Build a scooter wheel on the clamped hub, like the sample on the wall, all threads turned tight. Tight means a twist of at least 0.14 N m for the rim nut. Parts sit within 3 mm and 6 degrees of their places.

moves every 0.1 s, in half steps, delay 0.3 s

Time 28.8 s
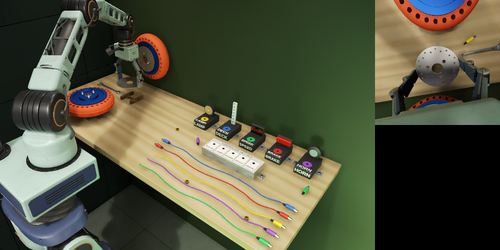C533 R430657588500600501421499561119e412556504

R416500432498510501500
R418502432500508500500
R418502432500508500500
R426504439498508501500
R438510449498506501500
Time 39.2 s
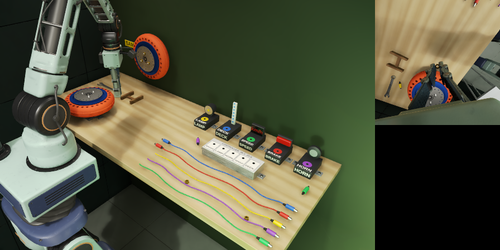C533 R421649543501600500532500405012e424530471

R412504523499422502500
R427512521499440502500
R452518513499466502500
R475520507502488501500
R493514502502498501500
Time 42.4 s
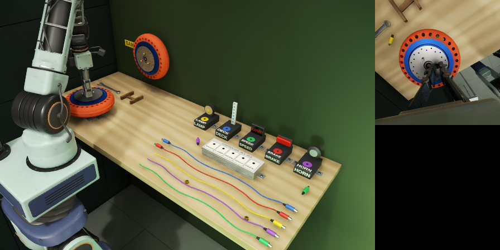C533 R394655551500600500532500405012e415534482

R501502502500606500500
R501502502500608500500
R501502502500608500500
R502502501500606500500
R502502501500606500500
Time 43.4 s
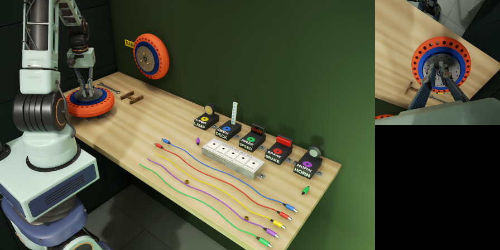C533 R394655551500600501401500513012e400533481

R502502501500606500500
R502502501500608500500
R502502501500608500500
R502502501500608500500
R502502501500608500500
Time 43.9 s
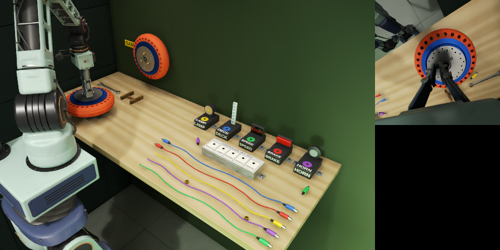C533 R394655551500600500459500591012e392533480

R502502501500608500500
R502502501500606500500
R500502500500600500500
R502502501500562500500
R502502501500522500500
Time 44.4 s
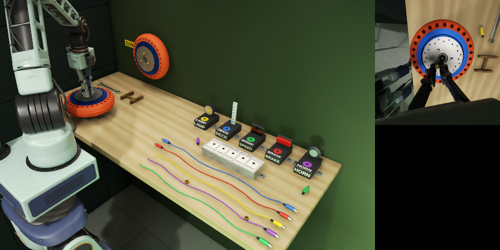C533 R394655551500600500556500583012e385534480

hold
hold
R502502501500498500510
R502502501500498500509
hold
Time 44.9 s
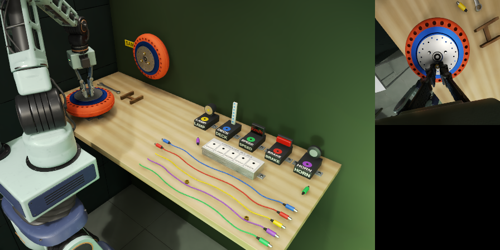C533 R394655551500600501583500556012e383534480

hold
R498500499498492499500
R498500499500452500500
R499500502500408500500
R500498500500388500500
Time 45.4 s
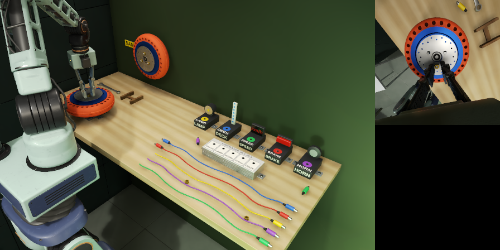C533 R395655551500600500582500557021e383535480

R500498500500384500500
R500500500500384500500
R500500500500384500500
R500500500500384500500
R500500500500382500500
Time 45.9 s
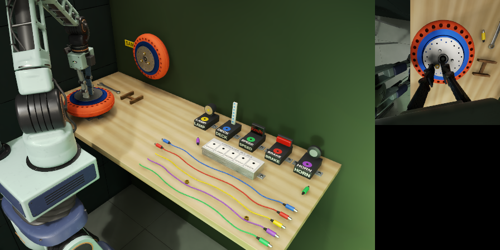C533 R394655551500600500508500600021e391533480

R500500500500382500500
R500500500499386502500
R500500500499384502500
R500500500500384500500
R500500500500384500500
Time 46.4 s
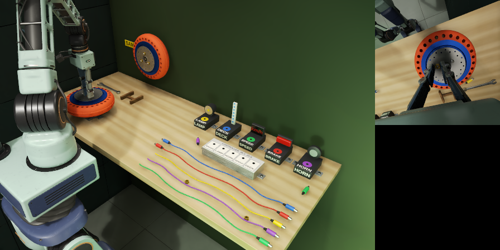C533 R394655551500600500415500553021e399533481

R500500500500384500500e520502502
R502500501500384500500
R500500500500384500500
R500500500500382500500
R500500500500384500500
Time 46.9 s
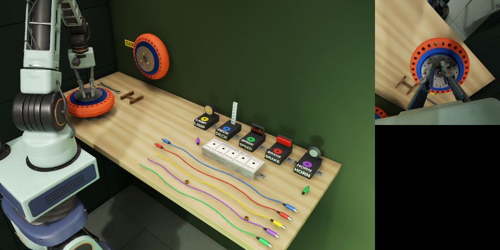C533 R394655551500600500420500441021e406533481

R500500500500384500500
R500500500500384500500
R500500500500384500500
R500502500500386500500
R500502500500386500500
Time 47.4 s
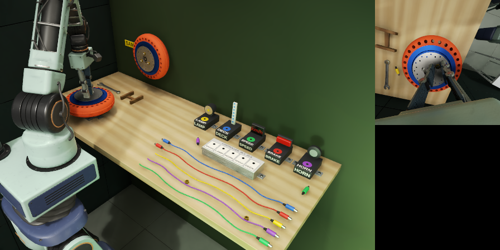C533 R394655551500600500517500401021e414534482

R500500500499392502479
R500500500499432502500
hold
hold
hold
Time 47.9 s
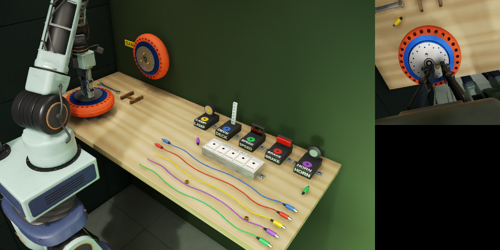C533 R394655551500600500588500453017e423537484

hold
R501500498500508500500
R501500498500548500500
R501500498500592500500
R501500498501614498500
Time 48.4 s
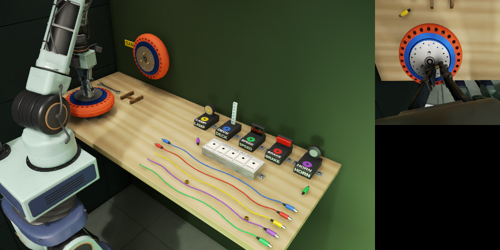C533 R394655551500600500590500456012e423537483

R500500500498616499500
R500500500498616499500
R500500500500616500500
R500500500501614498500
R500500500498616499500
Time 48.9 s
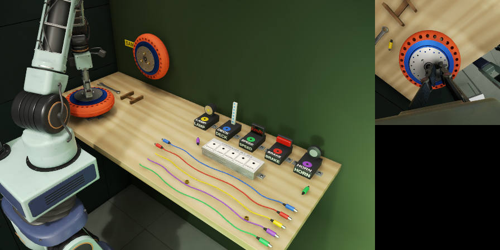C533 R395655551500600500510500401012e415534482

R499500502500616500500
R499500502500616500500
R499500502500616500500
R499500502500614500500
R501502502500614500500
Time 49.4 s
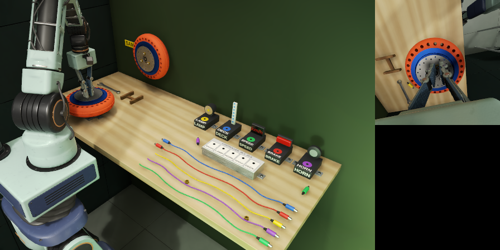C533 R394655551500600500423500436012e406533481

R501502502500616500500
R501502502498616499500
R501502502498616499500e463502500
R501502502500616500500
R501502502501616498500
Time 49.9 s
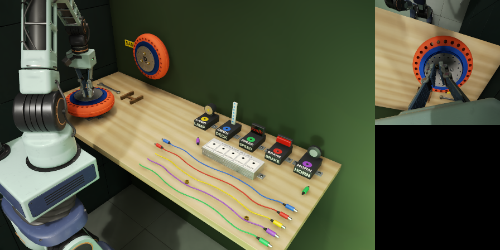C533 R394655551500600500407500538012e399533481

R503502503501618498500
R504502501501618498500
R504502501500614500500
R504502501500614500500
R502502501499614498500
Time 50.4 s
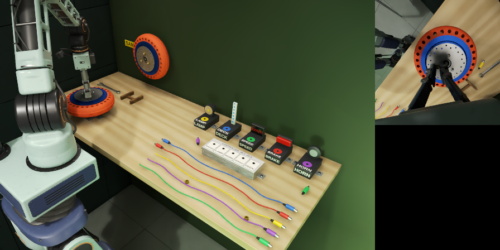C533 R394656551500600500492500600012e390533480

R502502501499608498500
R502502501500568500500
R502500499500524500500
hold
hold
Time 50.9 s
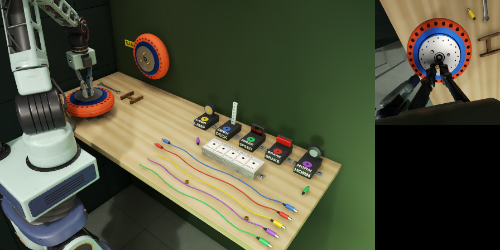C533 R394656551500600500582500557012e383535480

R502500499500500500510
R502500501500500500509
hold
R498502499498498499500
R498502499498490499500
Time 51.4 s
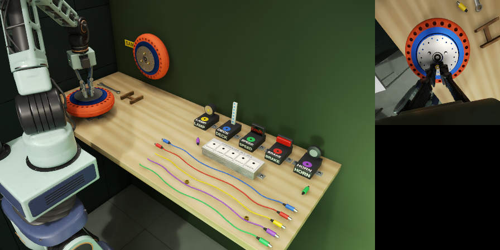C533 R394656551500600501583500555018e383535480

R500500500500450500500
R500498500500408500500
R502498499500388500500
R500500500502386501500
R500500500502386501500
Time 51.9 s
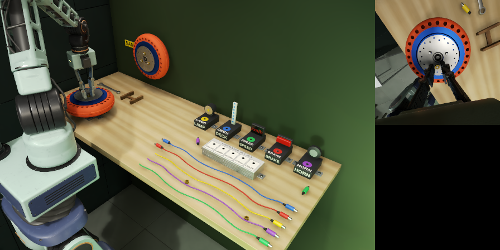C533 R394656551500600500566500575021e385534480

R500500500500384500500
R500500500500382500500
R500500500500382500500
R500500500500384500500
R500500500500386500500
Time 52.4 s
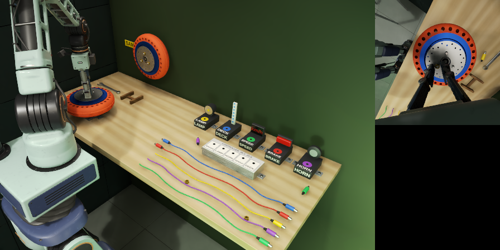C533 R394656551500600500465500594021e394533481

R500500500500386500500
R500500500500384500500
R500500500500386500500
R500500500500382500500
R500500500500384500500e522502502
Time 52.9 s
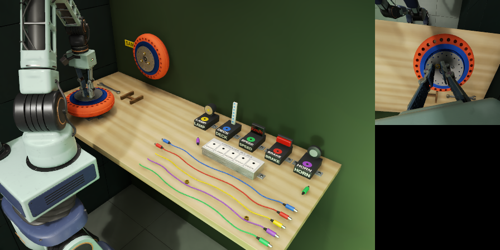C533 R394656551500600500400500502021e402533481

R500500500500384500500
R500500500500384500500
R502500501500386500500
R500500500500384500500
R500500500500384500500
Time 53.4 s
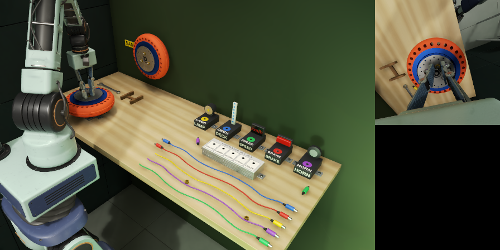C533 R394656551500600500443500418021e409533482

R500500500500382500500
R500500500500384500500
R500502500500386500500
R501502498500394500479
R500500500500432500500
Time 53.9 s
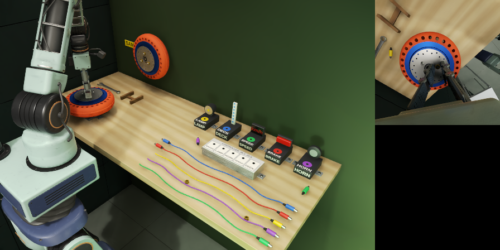C533 R394656551500600500548500412021e418536483

R500500500500476500500
hold
hold
hold
R500500500500508500500
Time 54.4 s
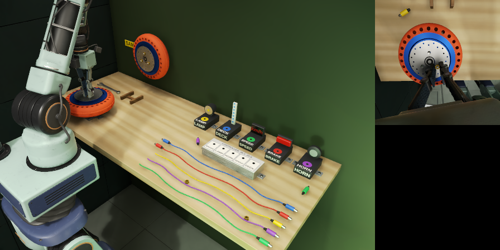C533 R394656551500600500590500457013e423537484

R500500500500550500500
R500500500500592500500
R500500500500610500500
R500500500500614500500
R500500500500616500500
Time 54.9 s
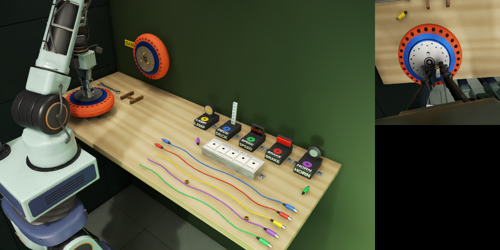C533 R394656551500600500576500435012e420536483

R500500500500616500500
R500500500500616500500
R500500500500616500500
R500500500500614500500
R500500500500616500500
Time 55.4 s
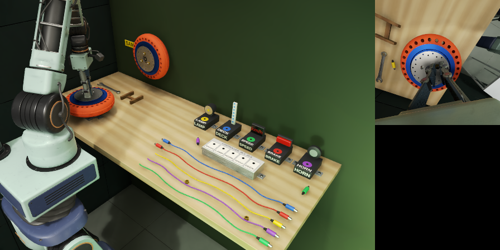C533 R394656551500600500468500405012e411534482

R500500500500616500500
R501500502500618500500
R501500502500616500500
R501500502500616500500e463500498
R501500502500616500500
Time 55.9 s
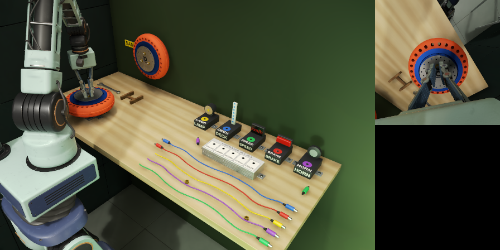C533 R394656551500600500404500474012e403533481

R501500502500616500500
R502500501500616500500
R502500501500616500500
R502500501498616499500
R502500501498614499500
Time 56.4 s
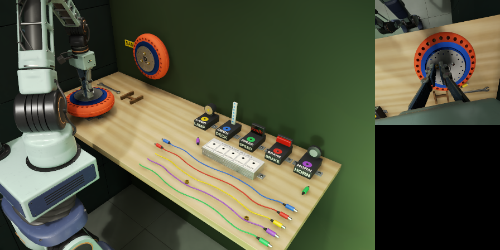C533 R394656551500600500432500574012e395533481

R502500501500614500500
R502500501501616498500
R502500501499614498500
R502500501498608499500
R502500501500566500500
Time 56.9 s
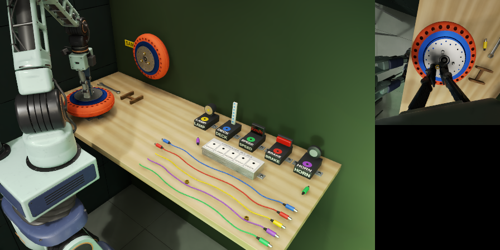C533 R394656551499600500534500594012e387534480

R502500501501524498500
hold
R502500501500500500500
hold
hold
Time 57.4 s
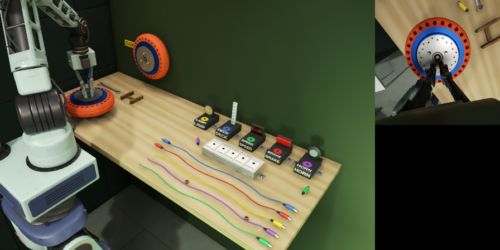C533 R394656551500600500583500556012e382535480

R502500501500500500510
R502500501500500500509
hold
hold
R498500499500490500500
R498500499500450500500
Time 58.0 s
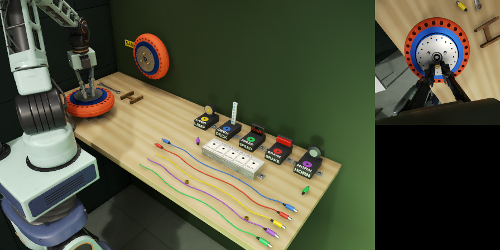C533 R395656551500600500583500556021e383535480

R500500500500408500500
R502500501500388500500
R500498500500384500500
R498498499500386500500
R500500500500386500500
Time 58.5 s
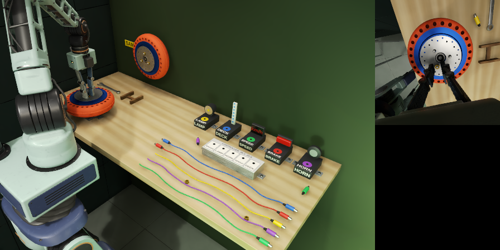C533 R395656551500600500539500592021e387534481

R500500500500384500500
R500500500500384500500
R500500500500382500500
R500500500499382502500
R500500500499384502500
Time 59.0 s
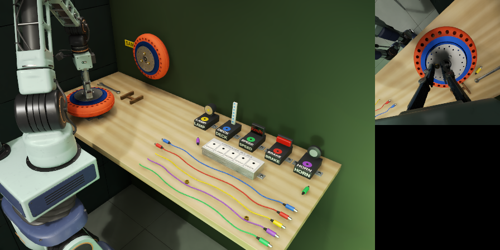C533 R394656551501600500429500570021e395533481

R500500500500386500500e522500502
R500500500500384500500
R500500500500384500500
R502500501500384500500
R501500498500384500500
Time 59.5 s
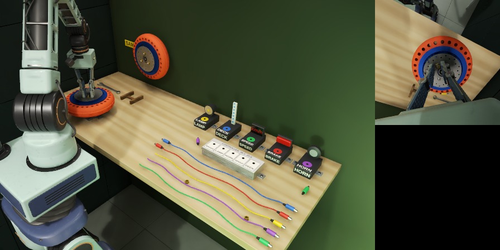C533 R394656551500600500402500480021e403533482

R500500500500384500500
R500500500500384500500
R500500500500384500500
R501500498500386500500
R500500500500384500500
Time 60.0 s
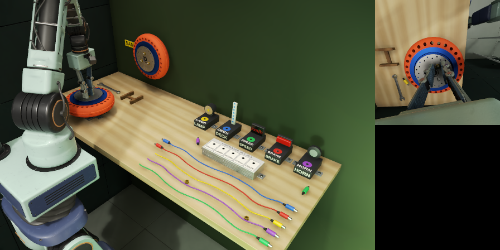C533 R394656551500600500474500404021e411534482

R500502500500384500500
R500502500500384500500
R500500500500392500479
R500500500499432502500e516506503
R500500500499476502500
